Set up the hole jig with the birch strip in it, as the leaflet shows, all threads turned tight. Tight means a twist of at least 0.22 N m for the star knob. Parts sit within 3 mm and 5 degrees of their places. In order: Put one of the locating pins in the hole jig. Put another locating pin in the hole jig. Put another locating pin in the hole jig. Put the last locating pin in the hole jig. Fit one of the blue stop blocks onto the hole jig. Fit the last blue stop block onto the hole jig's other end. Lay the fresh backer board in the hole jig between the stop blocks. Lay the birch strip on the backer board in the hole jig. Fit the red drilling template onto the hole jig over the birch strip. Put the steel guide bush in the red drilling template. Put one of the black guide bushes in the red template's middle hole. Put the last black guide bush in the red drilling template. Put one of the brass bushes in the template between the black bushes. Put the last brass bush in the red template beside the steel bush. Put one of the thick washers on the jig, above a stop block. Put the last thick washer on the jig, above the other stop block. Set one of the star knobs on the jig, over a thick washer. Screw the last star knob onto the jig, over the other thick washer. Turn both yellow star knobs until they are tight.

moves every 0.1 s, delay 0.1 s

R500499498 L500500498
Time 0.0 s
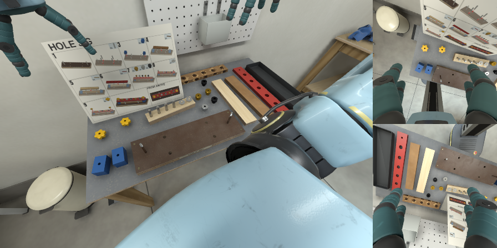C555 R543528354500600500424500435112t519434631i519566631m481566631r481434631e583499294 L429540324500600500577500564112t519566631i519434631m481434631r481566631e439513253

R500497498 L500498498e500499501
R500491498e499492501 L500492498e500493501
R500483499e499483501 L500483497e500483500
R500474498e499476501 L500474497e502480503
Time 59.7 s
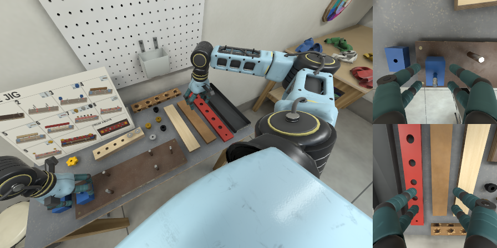C555 R515614360500600500414500449063t519460631i519540631m481540631r481461631e585556328 L410625266500600500588500547050t519533631i519467631m481467631r481533631e385543198

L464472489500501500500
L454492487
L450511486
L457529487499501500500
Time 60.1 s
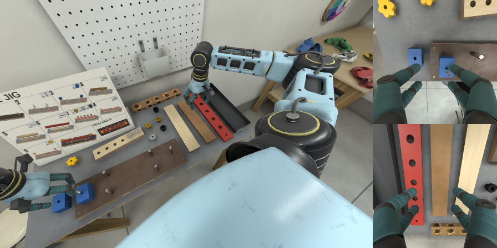C555 R515614360500600500414500449063t519460631i519540631m481540631r481461631e584556328 L401615264500600501588500547050t519533631i519467631m481467631r481533631e385542190

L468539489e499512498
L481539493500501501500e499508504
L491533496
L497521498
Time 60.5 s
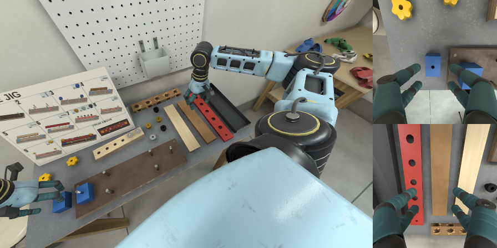C555 R515614360500600500414500449063t519460631i519540631m481540631r481461631e585556328 L389625260501600500589499546050t519533631i519467631m481467631r481533631e386545188

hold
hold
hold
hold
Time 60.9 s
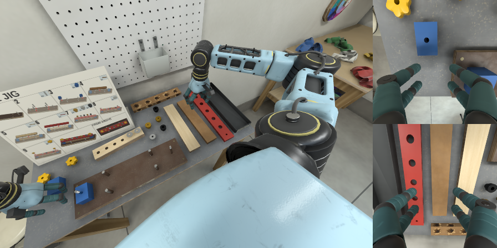C555 R515613360500600500414500449063t519460631i519540631m481540631r481461631e585555328 L388630260500600500589500546050t519533631i519467631m481467631r481533631e385545189

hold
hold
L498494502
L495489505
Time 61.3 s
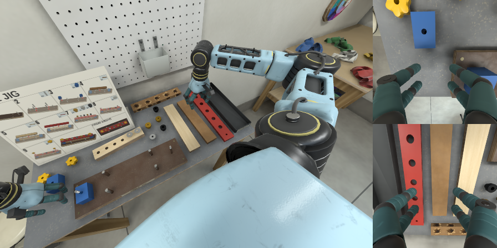C555 R515614360500600500414500449063t519460631i519540631m481540631r481461631e585556328 L388630260500600500589500546050t519533631i519467631m481467631r481533631e385545189

L487487514
L479490523
L473497530
L471504532
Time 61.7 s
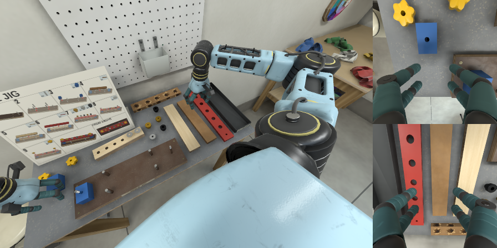C555 R515613360500600500414500449063t519460631i519540631m481540631r481461631e585556328 L385627264500600500589500546050t519533631i519467631m481467631r481533631e385544192

L476508527
L483511518
L491508510501499501500
hold
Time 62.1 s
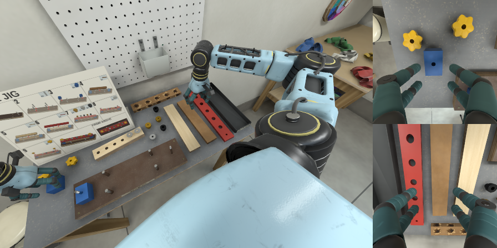C555 R515614360500600500414500449063t519460631i519540631m481540631r481461631e585555328 L377629272500600500589500546050t519533631i519467631m481467631r481533631e385546201

hold
hold
L500500499
hold
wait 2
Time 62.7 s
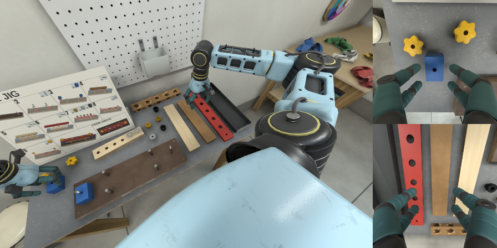C555 R515614360500600500414500449063t519460631i519540631m481540631r481461631e585555328 L376630274500600500588500547050t519533631i519467631m481467631r481533631e385546203

L498505502500499500500t500499500i500503500m500503500r500498500
L497511505500498500500t500495500i500509499m500508499r500492499
L497517505t500499500i500503500m500502500r500498500
L498519503500498500500t500494500i500508499m500508499r500491499
L499515500t500499501i500498501m500498501r500501501
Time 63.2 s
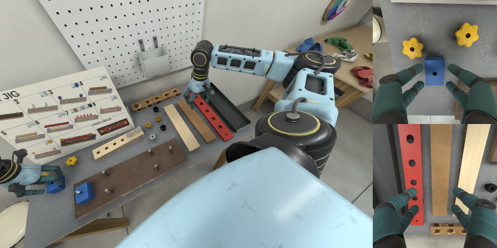C555 R515614360500600500414500449063t519460631i519540631m481540631r481461631e585555328 L375633275500600500588500548042t519530631i519472631m481472631r481529630e385548205

hold
Li500497500
Lt500501500i500498500
hold
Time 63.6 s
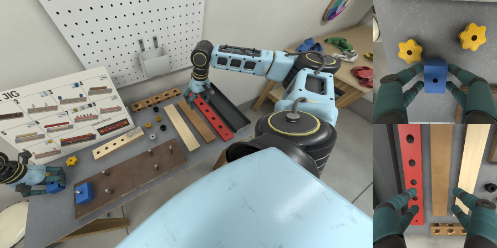C555 R515614360500600500414500449063t519460631i519540631m481540631r481461631e585555328 L375637275500600500587500549042t519529632i519471631m481471631r481529631e385549206

hold
Lt500494500i500505500m500506500r500495500
hold
Lt500494500i500505500m500506500r500495500
Lt500499500i500501500m500501500r500498500
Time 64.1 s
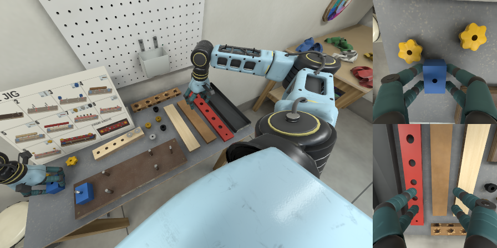C555 R515614360500600500414500449063t519460631i519540631m481540631r481461631e585555328 L375637275500600500587500549036t519525632i519474631m481474632r481526631e385549206

Lt500495498i500507498m500507498r500493498
Lt500491497i500514496m500514496r500487496
Lt500488496i500518494m500519494r500482494
hold
Lr500484495
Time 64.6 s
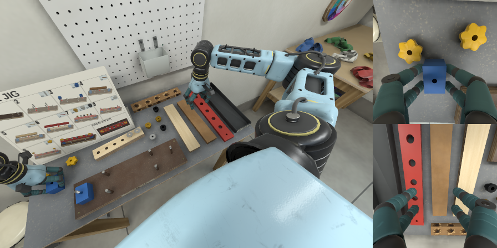C555 R515614360500600500414500449063t519460631i519540631m481540631r481461631e585555328 L375637275500600500587500549033t519524631i519475631m481475631r481524631e385549206

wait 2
L502490500
L506479501
L517467504
L531460508e501481500
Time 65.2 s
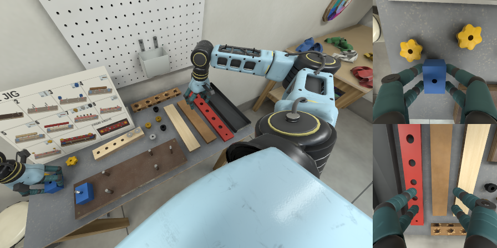C555 R515614360500600500414500449063t519460631i519540631m481540631r481461631e585555328 L376633275500600500587500549033t519524631i519475631m481475631r481524631e385548205

L546462512e502481506
L558468515e503482513
L566477517e505486522
L570484518500501499500e507488529
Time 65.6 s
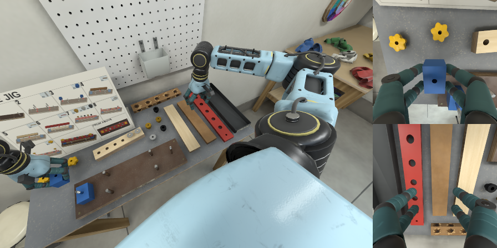C555 R515614360500600500414500449063t519460631i519540631m481540631r481461631e585556328 L390623279499600501587500549032t519524631i519475631m481475631r481524631e386544206

L571488519
L572489519500501499500
L572489518
L572489518
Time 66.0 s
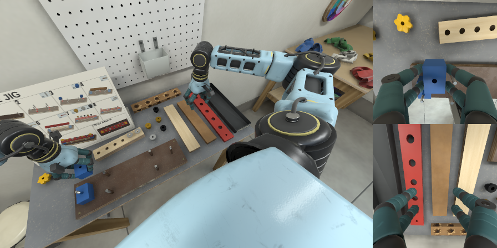C555 R515614360500600500414500449063t519460631i519540631m481540631r481461631e585556328 L411619286499600500588500548032t519524631i519475631m481475631r481524631e388540215

L572490518
L572490519
L572490519
L572490518e533494547
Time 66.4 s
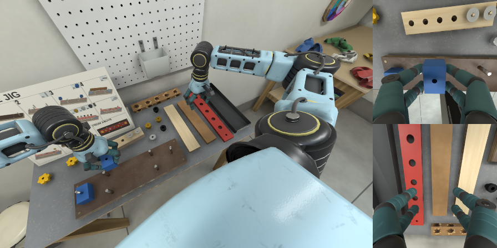C555 R515614360500600500414500449063t519460631i519540631m481540631r481461631e585556328 L434616292499600500588501548032t519524631i519475631m481475631r481524631e393538228

L572490518
L572490518
L572490518500501499500
L571491518
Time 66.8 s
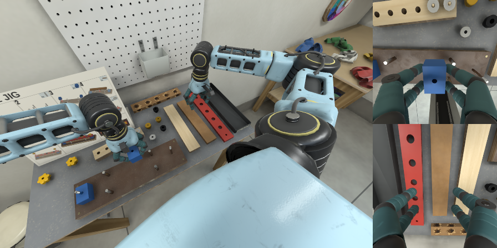C555 R515614360500600500414500449063t519460631i519540631m481540631r481461631e584556328 L456613298499600500588501548032t519524631i519475631m481475631r481524631e404536243

L569493518
L565496516
L553501513
L539505509
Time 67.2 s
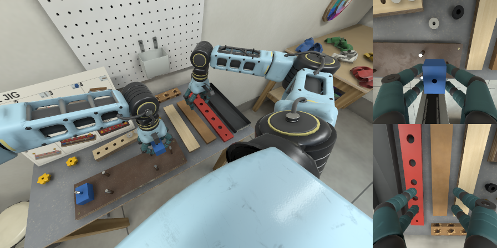C555 R515614360500600500414500449063t519460631i519540631m481540631r481461631e584556328 L477611304500600499588501547032t519524631i519475631m481475631r481524631e419537255

L522506505
hold
hold
L500500499501500500500
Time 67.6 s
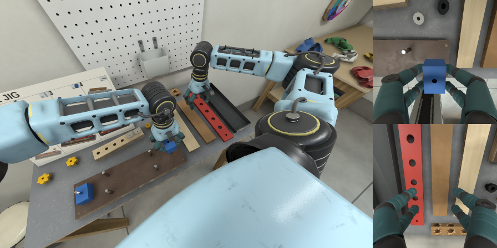C555 R514614360500600500414500449063t519460631i519540631m481540631r481461631e584556328 L485613306500600499588500547032t519524631i519475631m481475631r481524631e427539259

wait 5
L499499498
hold
hold
hold
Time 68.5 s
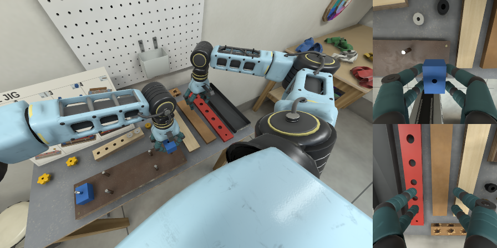C555 R514614360500600500414500449063t519460631i519540631m481540631r481461631e584556328 L485613306500600500588500547032t519524631i519475631m481475631r481524631e427539259

hold
L501501498500501500500
L501503499
L501505499
L501506499500501500500
L500506499
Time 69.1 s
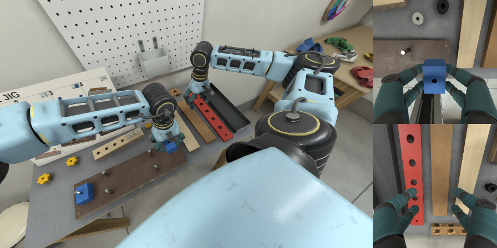C555 R514614360500600500414500449063t519460631i519540631m481540631r481461631e584556328 L485613306500600500588500547032t519524631i519475631m481475631r481524631e427539259

L500506498
L500506498
L500506498
L500506498
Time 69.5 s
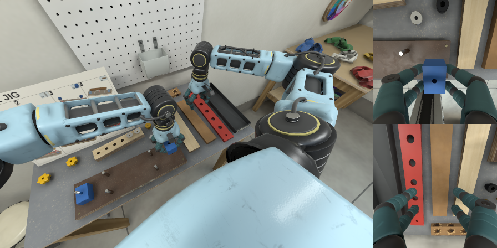C555 R514614360500600500414500449063t519460631i519540631m481540631r481461631e584556328 L485616306500600500589500546032t519524631i519475631m481475631r481524631e427540260

L500506499
L500506499
L500506499
L498505499
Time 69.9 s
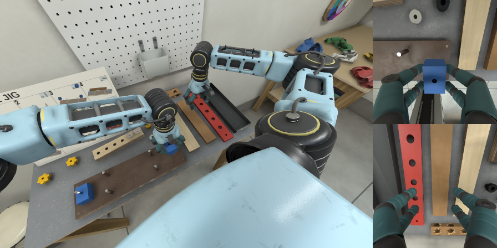C555 R514614360500600500414500449063t519460631i519540631m481540631r481461631e584556328 L485618306500600500589500546032t519524631i519475631m481475631r481524631e428541260

hold
L500502499
L502501498501500500500
L502501498
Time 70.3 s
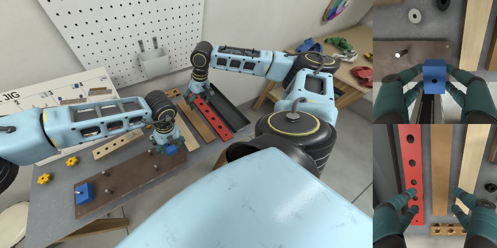C555 R514614360500600500414500449063t519460631i519540631m481540631r481461631e584556328 L485619306500600500589500546032t519524631i519475631m481475631r481524631e427542260

L500501498
L499503499t500490498i500518495m500518494
L499505499
L499506499
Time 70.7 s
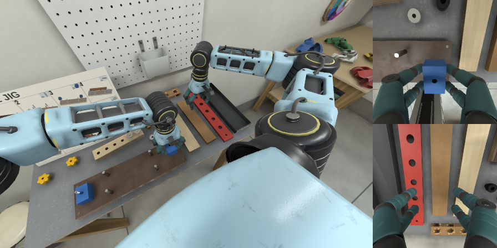C555 R514614360500600500414500449063t519460631i519540631m481540631r481461631e584556328 L485620306500600500589500546032t519524631i519475631m481475631r481524631e428542260

L500506498
L500506498
L500506498
L500507499
